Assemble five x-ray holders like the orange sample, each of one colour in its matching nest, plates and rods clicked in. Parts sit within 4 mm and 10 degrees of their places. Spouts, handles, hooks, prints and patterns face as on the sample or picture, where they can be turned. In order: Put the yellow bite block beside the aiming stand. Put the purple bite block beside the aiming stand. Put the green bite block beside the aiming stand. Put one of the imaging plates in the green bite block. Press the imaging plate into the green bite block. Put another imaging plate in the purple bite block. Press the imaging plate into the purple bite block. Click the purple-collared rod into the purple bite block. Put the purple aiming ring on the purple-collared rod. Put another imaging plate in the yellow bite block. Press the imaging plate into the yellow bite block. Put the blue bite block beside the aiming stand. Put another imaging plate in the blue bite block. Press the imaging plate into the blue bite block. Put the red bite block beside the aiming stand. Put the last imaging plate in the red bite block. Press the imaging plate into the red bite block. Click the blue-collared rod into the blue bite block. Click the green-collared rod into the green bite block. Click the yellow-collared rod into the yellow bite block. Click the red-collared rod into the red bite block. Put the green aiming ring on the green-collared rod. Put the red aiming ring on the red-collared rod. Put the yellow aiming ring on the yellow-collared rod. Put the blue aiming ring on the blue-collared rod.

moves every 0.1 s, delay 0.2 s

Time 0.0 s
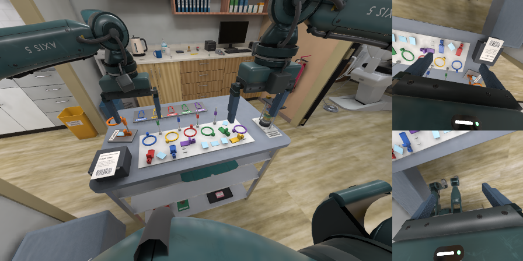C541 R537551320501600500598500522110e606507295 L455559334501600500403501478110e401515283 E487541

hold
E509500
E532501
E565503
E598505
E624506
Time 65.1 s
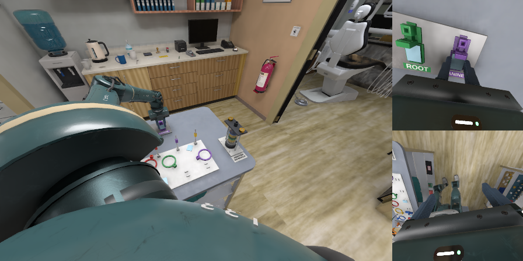C544 R596550244500600499569500427110e611506172 L444641408500600501592499540029e431548345 E546544

hold
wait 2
L501497500
L501495499
L500495499
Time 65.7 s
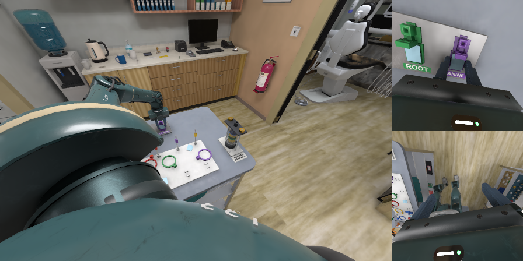C544 R596550244500600499569500427110e611506172 L444641408500600501592499540035e431548345 E546544

hold
hold
L500500500500500500483
hold
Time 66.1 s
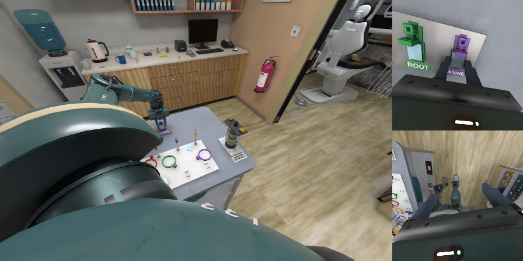C544 R596550244500600499569500427110e611506172 L445640408500600501592499540035e430547344 E546544

hold
hold
L500501500
L500504500
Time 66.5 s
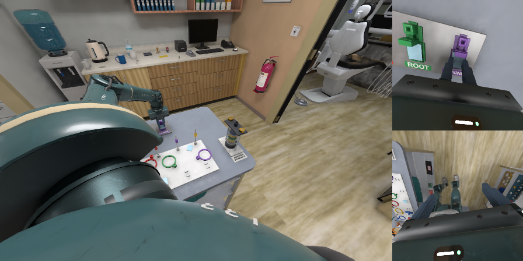C544 R596550244500600499569500427110e611506172 L445640408500600501592499540018e430547344 E546544

L500508499
L500510498499500501500
L499513497499501501500
L499517496498501501500
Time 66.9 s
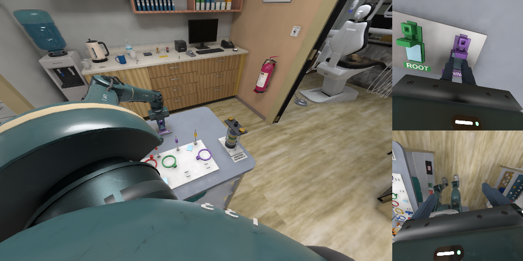C544 R596550244500600499569500427110e611506172 L445641408500600501592499540018e430548344 E546544

L499520495
hold
hold
hold
